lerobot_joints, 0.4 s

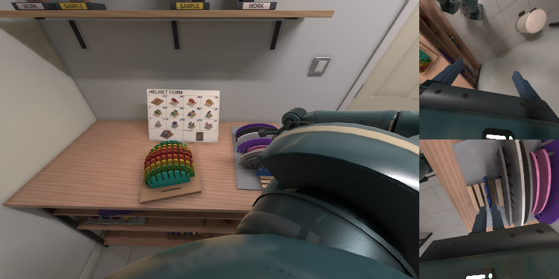R joints 81 122 -104 118 -96 69 -46, 177 -536 122, 0 1 -100, 67 -75 -1, 13. L joints 169 72 -126 119 -51 115 -131, 271 330 458, 1 0 -100, 0 100 0, 110. Torso joints 468. Base. Head -45 41. Camera 89 -60 584, 54 -54 -65, -71 -71 0
{"right_j1.pos": 80.9, "right_j2.pos": 122.5, "right_j3.pos": -104.0, "right_j4.pos": 118.3, "right_j5.pos": -95.5, "right_j6.pos": 68.9, "right_j7.pos": -45.6, "right_grip.pos": 11, "left_j1.pos": 169.2, "left_j2.pos": 72.5, "left_j3.pos": -125.6, "left_j4.pos": 119.3, "left_j5.pos": -50.8, "left_j6.pos": 114.9, "left_j7.pos": -131.5, "left_grip.pos": 100, "t1.pos": 467.5, "forward.pos": 0.0, "left.pos": 0.0, "turn_left.pos": 0.0, "pan.pos": -44.9, "tilt.pos": 40.5}

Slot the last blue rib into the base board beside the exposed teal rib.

{"right_j1.pos": 80.8, "right_j2.pos": 122.0, "right_j3.pos": -104.7, "right_j4.pos": 118.0, "right_j5.pos": -95.8, "right_j6.pos": 68.1, "right_j7.pos": -45.3, "right_grip.pos": 11, "left_j1.pos": 169.2, "left_j2.pos": 72.5, "left_j3.pos": -125.6, "left_j4.pos": 119.3, "left_j5.pos": -50.8, "left_j6.pos": 114.9, "left_j7.pos": -131.5, "left_grip.pos": 100, "t1.pos": 467.5, "forward.pos": -0.1, "left.pos": 0.0, "turn_left.pos": 0.0, "pan.pos": -44.9, "tilt.pos": 40.5}
